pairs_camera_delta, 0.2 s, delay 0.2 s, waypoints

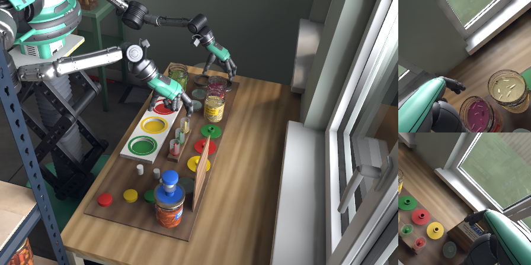R -91 -70 1124, -6 75 66, 100 9 -2, 96, tips 15 -12 123, 23 106 124, 6 106 125, -10 40 66, -21 39 60. L 77 -239 1506, -7 75 65, -97 -21 14, 96, tips 15 10 124, 23 -103 125, 6 -104 125, -10 -40 66, -21 -39 60. Base. Camera 963, 7 -75 -65

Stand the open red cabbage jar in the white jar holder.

R: position x=+0 y=+0 z=+0 rotation rx=-0.5 ry=-0.2 rz=-0.6 thumb thumb_x=+0 thumb_y=+0 thumb_z=+0 index index_x=-1 index_y=+0 index_z=+0 middle middle_x=-1 middle_y=+0 middle_z=+0 ring ring_x=+0 ring_y=+0 ring_z=+0 little little_x=+0 little_y=+0 little_z=+1 | L: position x=-1 y=+26 z=+23 thumb thumb_x=+0 thumb_y=+1 thumb_z=+0 index index_x=+0 index_y=+0 index_z=+0 middle middle_x=+0 middle_y=+0 middle_z=+1 ring ring_x=+0 ring_y=+0 ring_z=+0 little little_x=+0 little_y=+1 little_z=+0 | base forward=+0 left=+0 turn_left=+0.0
